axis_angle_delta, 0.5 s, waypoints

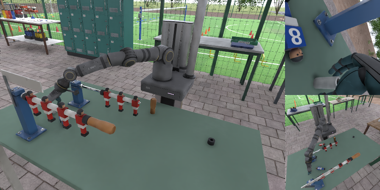R 612 -401 33, -9 -33 -94, 97 -25 0, 42, tips 12 12 104, 18 66 106, 3 66 105. Base. Camera 1080 378 560, -78 -40 -48, -47 88 3

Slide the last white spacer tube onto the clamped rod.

position: 0.0 0.0 -0.1; gripper: 3.1; thumb: 0.0 0.5 0.0; index: 0.0 -0.6 0.0; middle: 0.0 -0.5 0.0
base: 0.0 0.0 0.0
